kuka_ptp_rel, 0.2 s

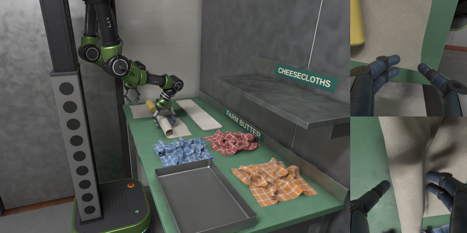R joints -17 -1 75 12 -109 19, 356 -116 835, 5 0 -100, 100 -3 5, 61, tips 0 -40 146, 12 38 146, -12 39 147. L joints 21 -20 95 -13 -109 -21, 239 302 851, 6 0 -100, -100 0 -6, 29, tips 0 24 146, 12 -22 147, -12 -23 147. Torso joints 827. Base. Camera 36 -1312 1393, 28 88 -39, 95 -31 -1

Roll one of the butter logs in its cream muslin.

R: PTP_REL {A1 -0.63, A2 -2.47, A3 5.54, A4 -0.39, A5 -0.44, A6 0.98}
R: GRIP(58.1)
R: SET_thumb({thumb_x 0.0, thumb_y 2.8, thumb_z 0.0})
R: SET_index({index_x 0.0, index_y -1.8, index_z 0.0})
R: SET_middle({middle_x 0.0, middle_y -2.2, middle_z 0.1})
L: PTP_REL {A1 -0.03, A2 0.06, A3 -0.06, A4 0.01, A5 -0.03, A6 0.02}
L: GRIP(29.5)
